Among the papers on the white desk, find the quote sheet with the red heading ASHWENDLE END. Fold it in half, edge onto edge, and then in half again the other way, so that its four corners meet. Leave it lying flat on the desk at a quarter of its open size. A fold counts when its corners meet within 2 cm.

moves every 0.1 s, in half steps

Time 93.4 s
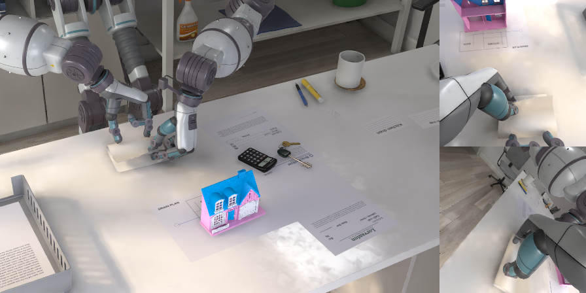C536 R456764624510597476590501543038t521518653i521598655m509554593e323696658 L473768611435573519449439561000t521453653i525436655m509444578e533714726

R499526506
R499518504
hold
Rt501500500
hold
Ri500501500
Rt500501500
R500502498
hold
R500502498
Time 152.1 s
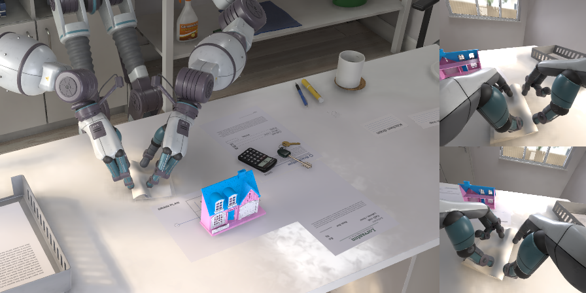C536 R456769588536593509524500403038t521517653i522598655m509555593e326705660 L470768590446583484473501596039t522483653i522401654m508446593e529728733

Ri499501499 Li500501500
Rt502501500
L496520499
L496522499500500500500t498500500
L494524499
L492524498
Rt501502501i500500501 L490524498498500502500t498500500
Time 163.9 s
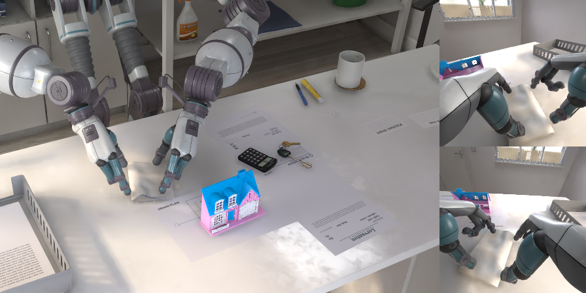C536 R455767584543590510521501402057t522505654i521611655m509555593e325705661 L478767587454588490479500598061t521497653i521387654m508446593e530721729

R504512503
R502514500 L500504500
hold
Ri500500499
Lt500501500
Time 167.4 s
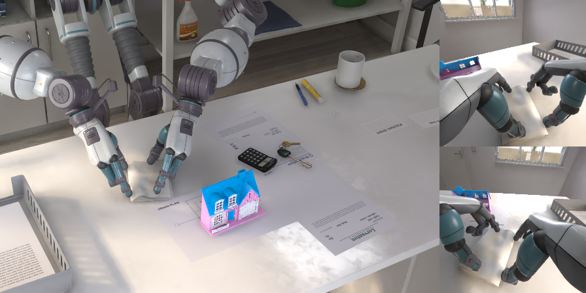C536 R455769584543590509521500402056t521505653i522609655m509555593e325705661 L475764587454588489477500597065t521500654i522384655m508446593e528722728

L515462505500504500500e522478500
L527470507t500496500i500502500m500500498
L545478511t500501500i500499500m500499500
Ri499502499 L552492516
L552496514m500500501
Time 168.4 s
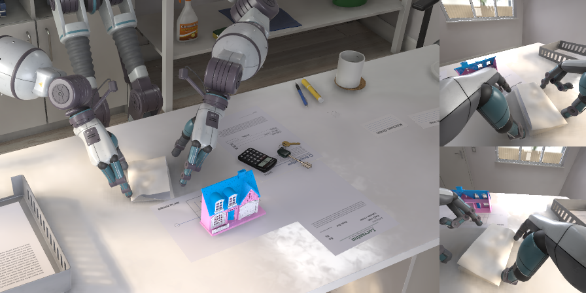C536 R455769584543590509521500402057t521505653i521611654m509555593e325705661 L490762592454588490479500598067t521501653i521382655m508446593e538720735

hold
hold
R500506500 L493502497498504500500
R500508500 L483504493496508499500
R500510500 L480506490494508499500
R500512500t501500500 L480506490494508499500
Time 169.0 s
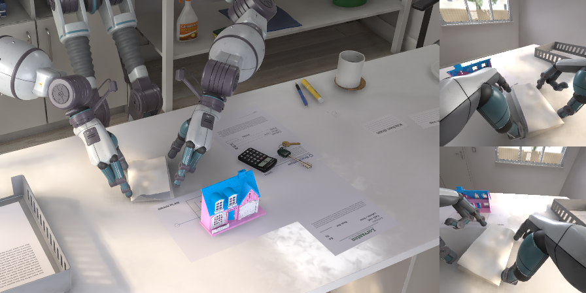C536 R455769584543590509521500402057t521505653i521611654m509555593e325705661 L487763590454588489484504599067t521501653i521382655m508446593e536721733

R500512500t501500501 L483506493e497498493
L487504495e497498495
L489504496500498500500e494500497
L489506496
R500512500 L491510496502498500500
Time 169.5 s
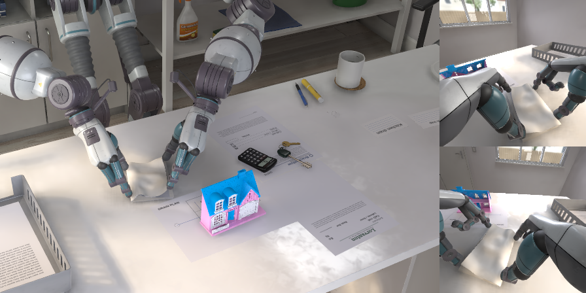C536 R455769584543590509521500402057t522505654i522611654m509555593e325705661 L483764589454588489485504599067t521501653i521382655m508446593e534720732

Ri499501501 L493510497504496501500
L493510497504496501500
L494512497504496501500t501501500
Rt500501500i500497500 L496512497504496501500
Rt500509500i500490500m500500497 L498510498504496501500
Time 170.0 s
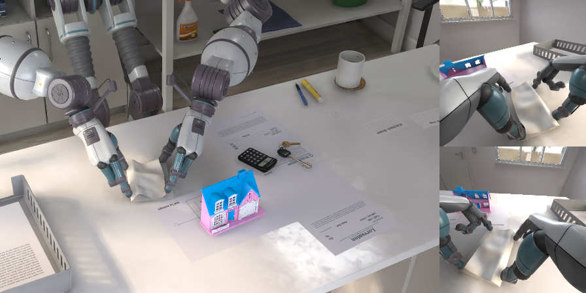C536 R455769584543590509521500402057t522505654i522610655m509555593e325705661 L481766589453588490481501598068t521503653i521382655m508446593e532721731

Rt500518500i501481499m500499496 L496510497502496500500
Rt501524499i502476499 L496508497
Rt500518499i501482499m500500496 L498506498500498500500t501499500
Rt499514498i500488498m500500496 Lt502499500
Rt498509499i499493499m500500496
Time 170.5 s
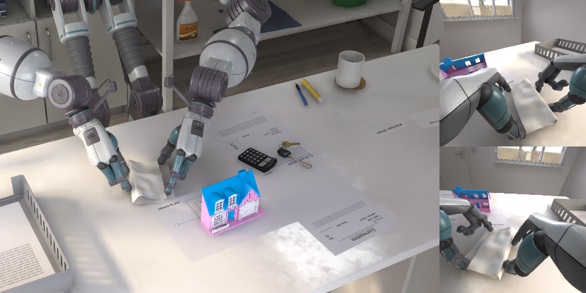C536 R455769584543590509521500402025t523526653i523588654m509554586e325705661 L481767589454588490479500598068t522502653i521382655m508446593e532722731

Rt498505499i499495499m500500496
Rt498502500i499499500m500500496
hold
Rm500501499
Ri500501501m500500502
Rt499499501m500500504 Lt500501500
Rm500500505
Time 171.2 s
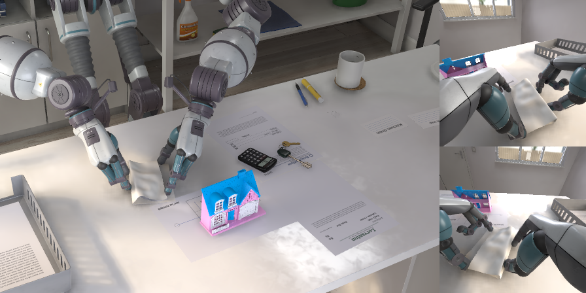C536 R455769584543590509521500402022t523528653i523586654m509554584e325705661 L481767589454588490479500598068t522502653i521382655m508446593e532722731

Rt499500500i500501500m500500504 Li501500499
Ri499500500m500500503 Lt499500499
Rt498506499i500495499m500500502 L500504498502500500500t499500500
Rt499515497i501486497m500500499 L501506496504502501500
Rt501525494i504476494m500500497 L501506496504504501500
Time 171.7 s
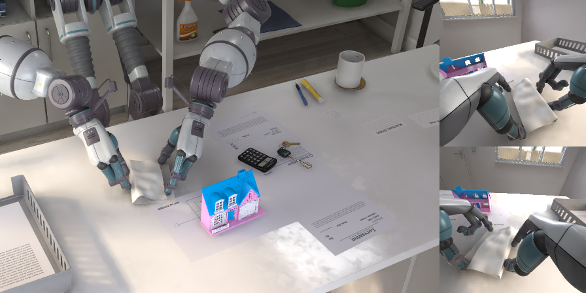C536 R455769584543590510521501402017t523530653i523582653m509554588e325705661 L481768589453588491480499598068t521503653i522382654m508446593e531721730

Rt501527492i504477493m500500496 L501506496504504501500i500501501
Rt500516496i502488497m500500496 L503506496502508500500
Rt499501501i500501502m500500496 L503506496502512500500i499500501
Rt498496503i499504503m500500496 L502510498500512500500
Rt498495503i499505503m500500496 L502512498500510500500
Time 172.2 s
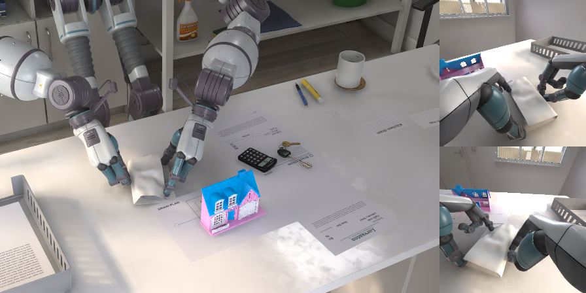C536 R455770584543590510521501402000t524549649i526567651m509554582e325706661 L482768588453588495487498599068t521503653i521382655m508446593e530720728

R500502500t497485505i497514504m500500511 L502514500
R498498500t497479504i497517503 L500516500502504500500
R496498497t497476503i497519502 L500518500i500499499
Rt498481501i498514500m500500503
R500502498t498488500m500500501 Lt500499500
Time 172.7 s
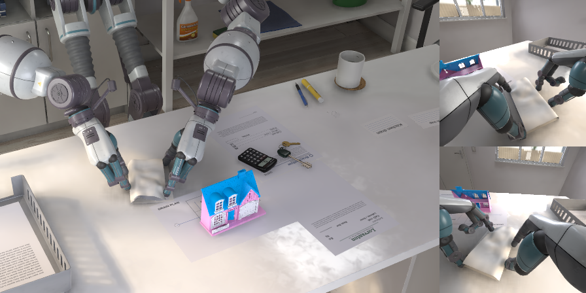C536 R455769584543590510521501402024t521526654i522588655m509554593e325705661 L482768588453588495490500600068t522503653i522382654m508446593e530720728

hold
Rt499498500i499500500 L500502498500500500500
Rt500501500i501495500
Rt500504500i501494500
Rt500506500i501493500 Lt499499500
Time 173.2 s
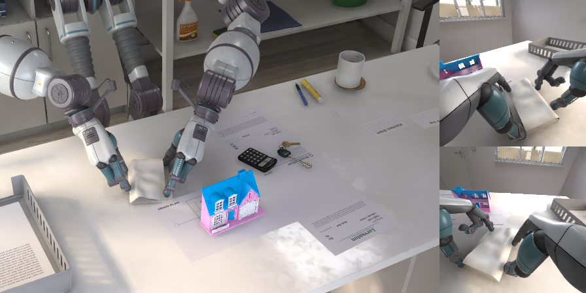C536 R455769584543590510521501402029t521521654i522588655m509554593e325705661 L482768588453588495491500600069t522503653i521382654m508446593e530720728

Rt500508500
Rt500508500 Lt499499500
Rt500507499i500499500 Li500500501
Rt500503499i500503500 Lt500497500i500504501
Rt500497499i499508500 L504498501t500494500i500506500
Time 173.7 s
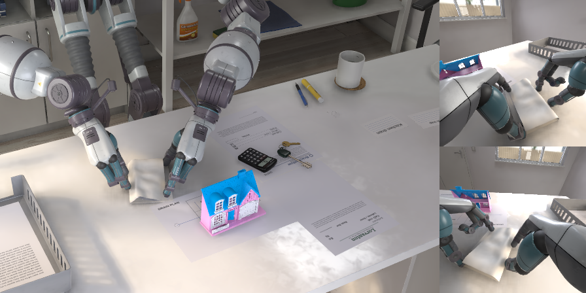C536 R455769584543590510521501402018t522531653i523584655m509554593e325705661 L482768588453588495490500600068t521502653i521382655m508446593e530720728

Rt499491500i498513500 L506494501i500508500
R498500500t500489500i498514499 L510488500t500494500i500504500
R498498500t500493500i498511499 L510484500500498500500t500495500i500504500
R496494497i499507499 L516480501500492500500i500503500
R496488499i500499500 L522478504500488500500t500492500i500508500m500500497
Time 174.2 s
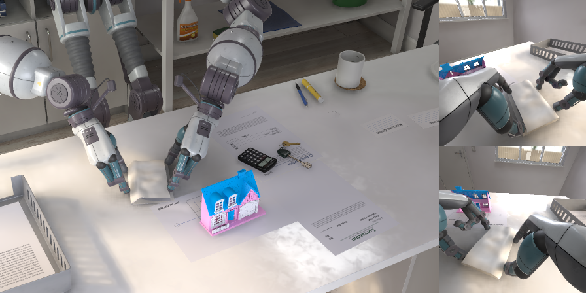C536 R454769584543590510521501402036t521520653i521600654m509554593e325705661 L485765588453588494488500599055t522494653i522391655m508446593e532719729

R497486506i500495501 L529476506500486500500t500499500i500501500m501500500
R499488514 L531476506500488498500m500500501
R502490523t500501500 L533478506500492498500t500502500
R501492525i500499500 L533480506i500499500
R503496517i500499500 L524488505
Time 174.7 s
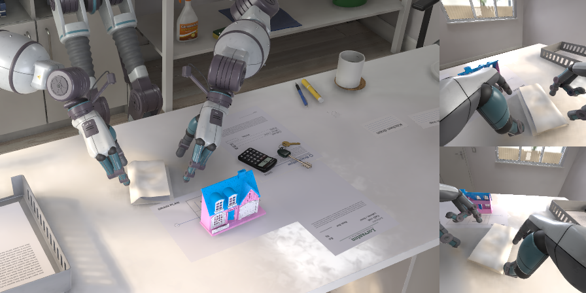C536 R454765588543590509521500402034t521520653i521596655m509554593e322704662 L494759590455589490479500598052t522492653i522392655m508446593e538718733

L508494500
hold
hold
hold
hold
L500498502
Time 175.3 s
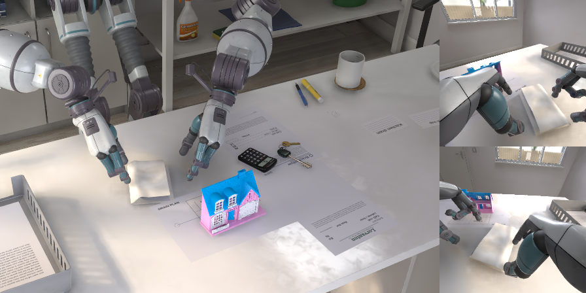C536 R454765588543590510521501402033t521521653i521595655m509554593e322704662 L495758590454588490479500598052t522492653i521392655m508446593e538717733

hold
hold
hold
R508510502500502500500
R516520501500504500500
R516526501
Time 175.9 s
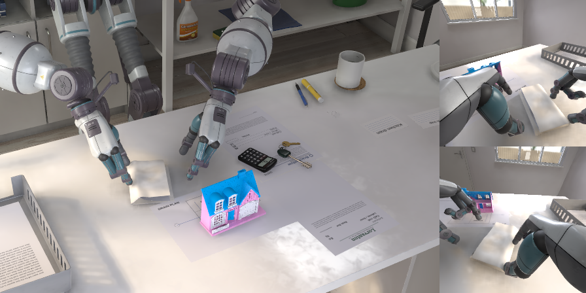C536 R456767589543590509520501402033t521521653i521595655m509554593e324706662 L495758590455588490479500598052t522492653i521392655m508446593e539717733

R508524500 L500500500
R502518500
Ri500501500
R500506500
R498496500t500500501
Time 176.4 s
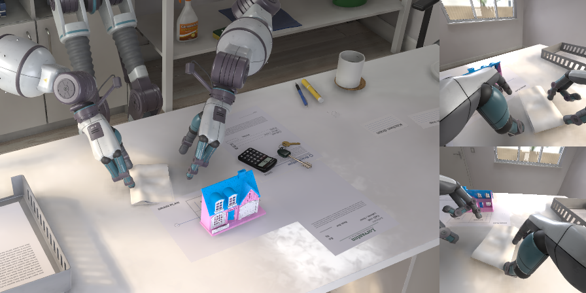C536 R457769589543590508519500402033t522521653i522595655m509554593e325707662 L495757590455588490479500598052t522492653i521392655m508446593e539717733

R495484493
R493478484
R498488479e506486491
R506506479
R511518486
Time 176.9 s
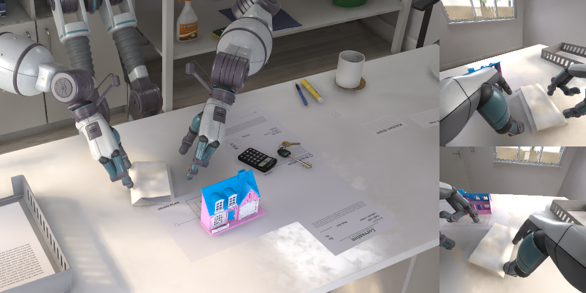C536 R456767585543590509519501402033t522521654i522595655m509554593e326705660 L495757590455589490479500598052t522492653i521392655m508446593e539717733

R509522496
R506518501
R500516500t500500499
R500512500
R500504500t499500499
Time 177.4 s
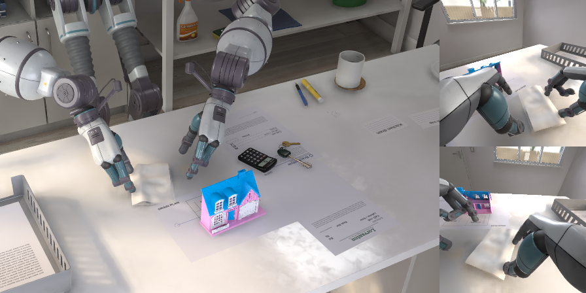C536 R458769584543590508519500402033t522520653i522595655m509554593e327707660 L495757590455588490479500598052t522492653i521392655m508446593e539717733

R494490499
R490476498
R492476498
hold
hold
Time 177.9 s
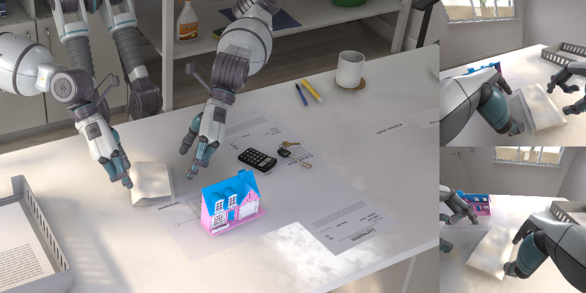C536 R456765584543590509519500402033t521521653i521595655m509554593e326705660 L495757590454588490479500598052t522492653i521392655m508446593e539717733

hold
hold
hold
hold
hold
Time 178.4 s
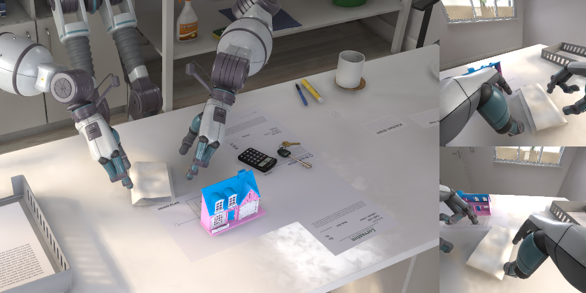C536 R456766584543590509519501402033t521521653i521595655m509554593e326705660 L495758590454588490479500598052t522492653i521392655m508446593e539717733

hold
R504490489500500502500i500499500 L485506485500502500500
R510480478499500506500t500504500i500496500 L467510471500504500500e471492470
R517480475498500508500t500507500i501492500 L458512465500506500500e464490463
R523488478500500508500t500511500i501490500 L465514469500506500500e465494469
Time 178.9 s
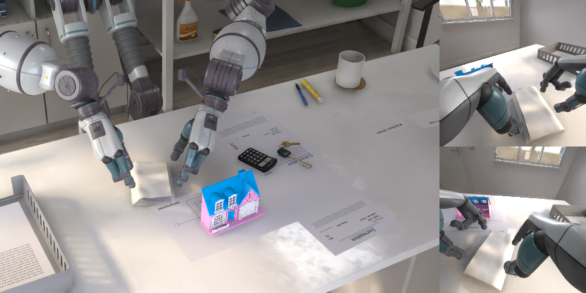C536 R459763580539592508519501402026t521525653i522590655m509554593e330704658 L488760584454588492483500598052t522492653i521392655m508446593e534716728

R528492481498500510500i501495500 L477522481e473502481
R532496484498500512500t500502500i500496500 L489524492e485506493
R533500486498502512500t500502500i500498500 L498528500
R536500484498500510500t501500500i500497500m500500499 L498528500
R534502484498500510500t501509499i502489498m500500497e546494482 L498526500
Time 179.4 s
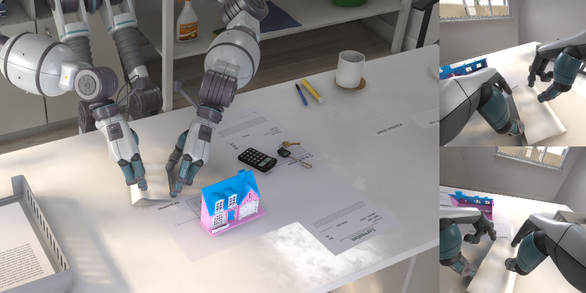C536 R467762575530595507519502402017t522531653i523584655m509554593e341704653 L486767582454588492484500599052t522492653i521392655m508446593e529717725

R530502483498500510500t500501500i500499500m500501500 L498522500
R520498492t500503499i500497499m499500500 L500518500
Rt499497501i499506501m500500502 L500518502
Rm500500501 Lt499500500
R498504498 L498518500
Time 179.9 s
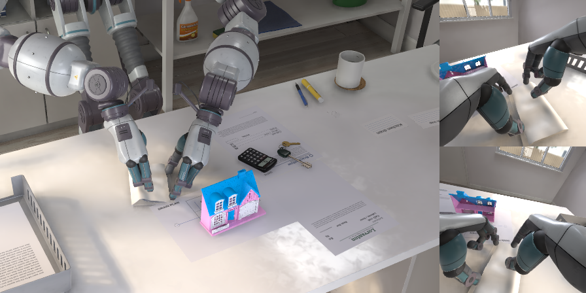C536 R470762574527596506519501402016t521532653i523583655m509554593e347703651 L486768582454588492484501599052t522492653i522392655m508446593e528718725

Lt498501500
Li499500500
L500518502
hold
R501504496 Lt497500500
R501504494 Li498500499
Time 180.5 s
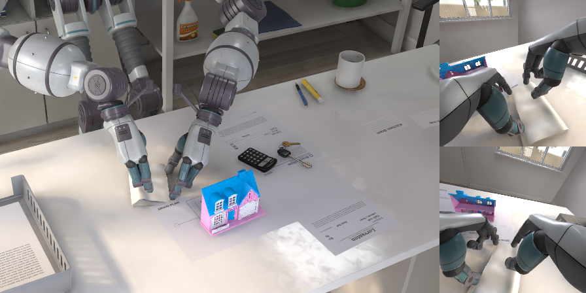C536 R470762574527596506519501402017t521532653i523584655m509554593e347704651 L486768582454588492484501599052t522492653i522392655m508446593e528718725

hold
hold
hold
R502516498 Lt497501500
R502530500 Li499501500
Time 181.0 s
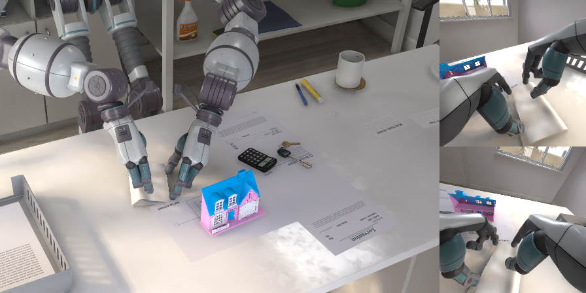C536 R470763573527596506519501402017t521532653i523584655m509554593e348704651 L485768582454588492484500599052t522491653i521392654m508446593e527718725

R498532500500500502500 Li499501501
R494524497
R494520497 Lt496501500
R494520499
R494520497
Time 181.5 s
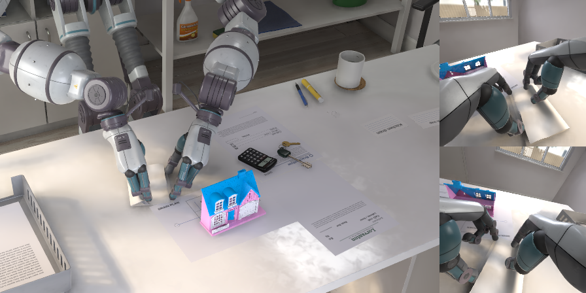C536 R469769573527596506519501402017t521532653i523584655m509554593e348706652 L485768582454588492484501599052t522492653i521392655m508446593e528718725

R494522497
R493524497
R491524496
R489524496 Lt499498500i501502500m500500499
R487524495i499501500 Lt500494500i501505500m500500497
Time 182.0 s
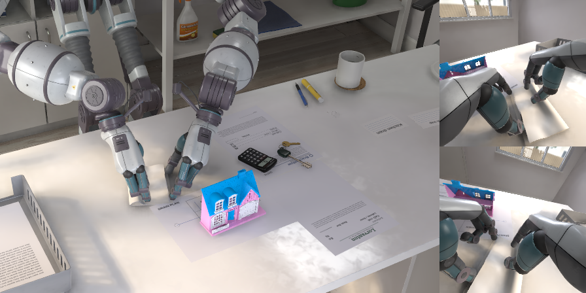C536 R468769573527596506519500402017t524532654i524584655m509554593e347707653 L485768583454588492484500599052t522491653i521391655m508446593e527718725

R486524497t496500499i498501500 Lt500491500i501509500m500501496
R486524497 Lt499492500i500508500m500500496
Rt495500500 Lt499493500i500506500m500500496
Rt497501500 Lt498499500i499502500m500500496
Rt498506499i500496499m500500498 Lt498500500i499501500m500500496
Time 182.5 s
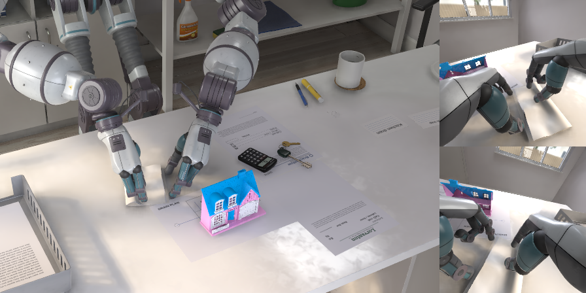C536 R466769573528596505519500402017t523531653i523584654m509554593e346707653 L486768583454588492484500599047t523488654i522395655m508446587e528719725

Rt499510498i501491498m500499496 Lt498501500i499500500
R496522497t499512498i501490498 Lt498496500i499502500m500499500
R498514498m500500496 L500510498t499492500i500506500m500500501
R502504500t499508498i501493499m500500496e500492498 L500502498t499487499i500511500m500500499
R502492500500500500500t499505499i501495500m500500496 L501490496t499487499i500512500m500500496
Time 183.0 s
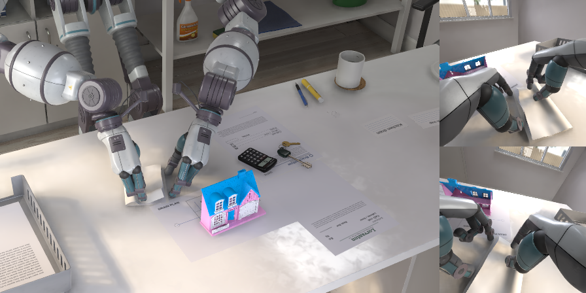C536 R466769573527596506519501402009t523537653i523579654m509554588e346706653 L485768583454588492484500599040t523483653i522400655m508446585e528718725

R502478500500500498500t499503500i500498500m500500496 L501478496t499488499i500511499
R498466500501500496500t499499501i500501501m500500496 L498466498500498500500t500489499i501511499m500500496
R492464498502500492500t499499501m500501498 L496462497t500490499i501510499m500499497
R478476500502500488500t499494501i499505501m500500507 L491470492500498500500t500504501i500500501m500500512
R464492499503500482500t499493501i499506501 L488480489500496500500t500504501i500500501
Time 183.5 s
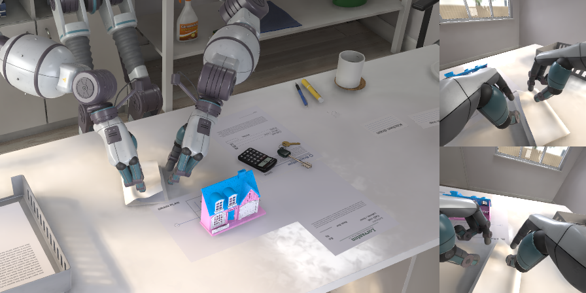C536 R464762573532594507519501402008t522538653i524579655m509554584e341704653 L485760581454588491482500598017t522468652i523415654m509445582e528715724

R468500496503500484500i499505500 L487490491t500501501i500501501
R484502499m500500503 Lt500498500i500503500m500500503
R500498500500500498500m500500503 Lt500492499i501508499m500500497
R502500500i500501500 L502502500t500498500i500501500m500500501
R500500500 L500500500i500499500m500500501
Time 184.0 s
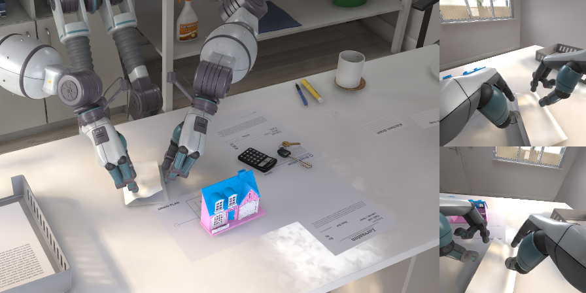C536 R461762572539592508519501402016t521532654i523584655m509554593e336704655 L483759580454588491481500598014t522467653i523419654m509446591e528715723

Li499497500
Rt500497500i499503500 L511488508
Rt500493500i499506500 L533470519500498500500
R497502506500500502500t501491500i499509500 L543460531
R489502512497500504500 L533462539500502500500
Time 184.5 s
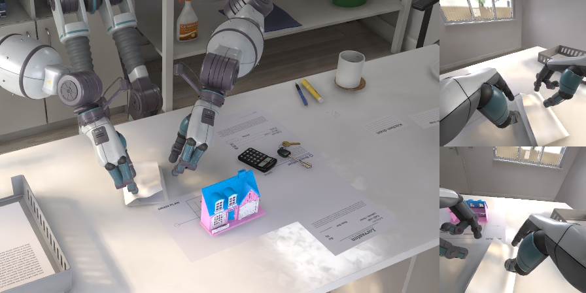C536 R461762573538592508519501402025t521526654i522590655m509554593e335704655 L488753584454588490480501598017t522468653i523416655m509446593e533714727

R482504517495500503500 L514474554500514500500
R480504519495498505500 L495484566498528498500
R482508517497498506500t500499500 L483494578498536498500e541506542
R485508513497498504500 L478498583498538498500e539506542
R492514511 L475500585500538498500e533508541
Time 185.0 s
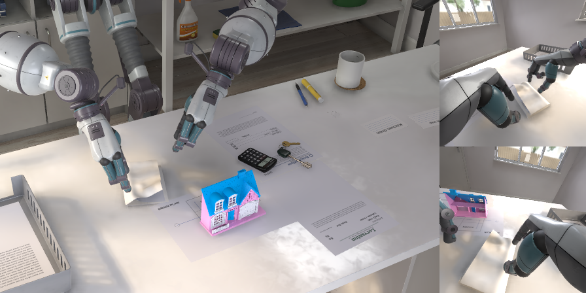C536 R456763577535594505520498402031t522523654i522594655m509554593e330704658 L488749602456590499503503600017t522468653i523416655m509446593e545716738

R497518506500500502500 L471500586500538498500e527510538
R500520502 L472500584500538498500e524508535
R504518501 L472500584500538498500e522506533
R504514501 L472498584500538498500e521506530
R504512501 L473498586500540498500e517506528
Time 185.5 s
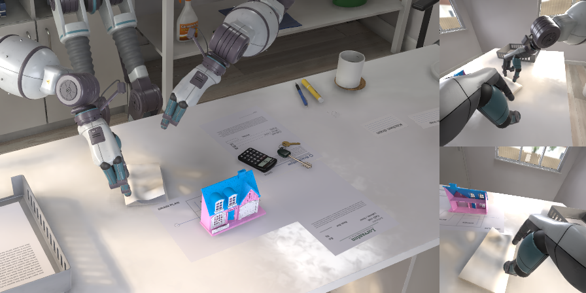C536 R456767578534594505520498402031t522522654i522594655m509554593e331705658 L480749625461591511536504593017t522468653i523416655m509446593e552718748

R502508500 L471500586500540498500e515504527
L472500584500538498500e515502525
L471500586500538498500
Rt499500499 L471500586500538498500
L471498586500538498500
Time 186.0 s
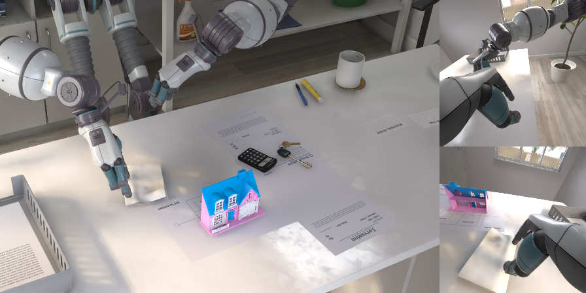C536 R456768578534594505520498402031t522523653i522594655m509554593e331706658 L473748649470593522565503576017t522468653i523416655m509446593e556719755

R500502500 L471498586500538498500
L471500586500538498500e510498514
L469500586500538498500e508496512
L478500563500530498500
L490500529
